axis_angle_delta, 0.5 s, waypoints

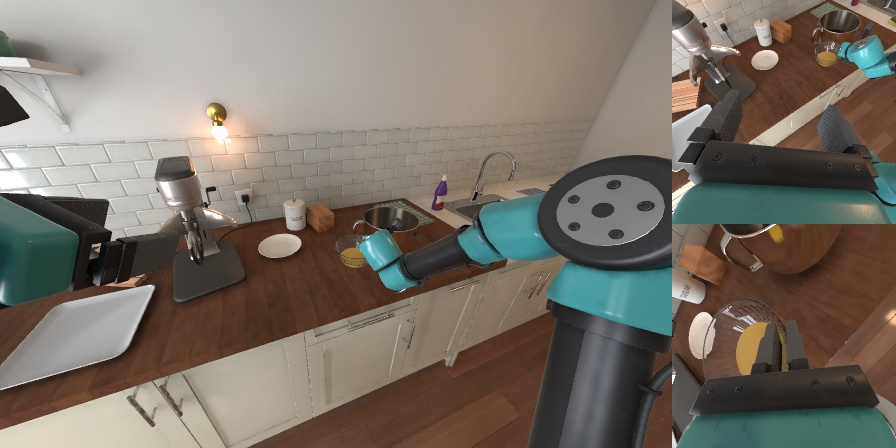R 628 -270 180, 75 -27 -60, -53 -78 -31, 10. L 323 170 487, 84 -36 -40, -48 -84 -25, 94. Camera 59 -19 618, 86 -18 -48, -21 -98 0

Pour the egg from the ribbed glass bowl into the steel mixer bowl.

right position: 2.7 -10.8 5.9; rotation: 0.01 -0.02 -1.00 17.6; gripper: 0.0
left position: 0.0 0.0 0.0
